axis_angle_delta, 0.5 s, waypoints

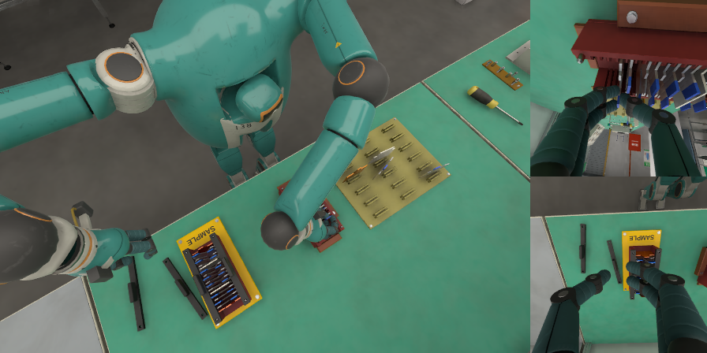R 341 -389 236, 0 0 -100, 0 100 0, 21, tips 0 -20 145, 12 18 147, -12 18 147. L 476 16 75, 10 62 -78, -100 5 -8, 0, tips 0 8 145, 12 -6 146, -12 -6 146. Base. Camera 500 -175 713, -32 17 -93, 53 85 -3

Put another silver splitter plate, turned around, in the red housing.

right position: 0.0 0.1 0.0; rotation: -0.08 -0.99 0.13 0.3; gripper: 2.2; thumb: 0.0 0.0 0.1; index: 0.0 0.0 0.0; middle: 0.0 0.0 0.0
left position: 0.0 0.0 0.6; gripper: 0.8; thumb: 0.0 0.7 0.1; index: 0.0 -0.8 0.1; middle: 0.0 -0.8 0.0
base: 0.0 0.0 0.0
